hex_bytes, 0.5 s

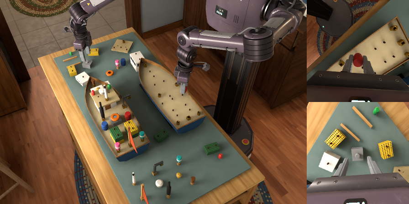R -370 1054 1270, 0 100 0, 24 0 97, 54. L 125 1009 977, 0 100 0, -27 0 -96, 27. Base. Camera 1135, -1 75 66, 100 1 0

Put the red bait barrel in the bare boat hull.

8107F4A7380180E8168257D280F8F9800800800D36800800800
